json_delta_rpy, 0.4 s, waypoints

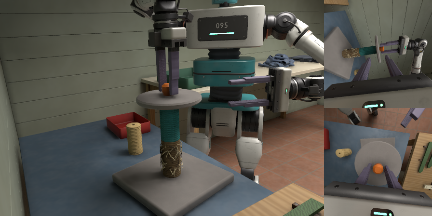R 593 -95 306, 0 0 -100, 64 76 0, 50. L 508 80 278, 43 -90 -1, 0 0 100, 54. Base. Camera 1274 136 461, -90 -33 -28, -33 94 -5

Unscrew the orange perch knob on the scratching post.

{"right": {"position": {"x": 0.0, "y": 0.3, "z": -0.6}, "rotation": {"roll": 0.0, "pitch": 0.0, "yaw": -49.6}}, "base": {"forward": 0.3, "left": -0.1, "turn_left": 0.1}}
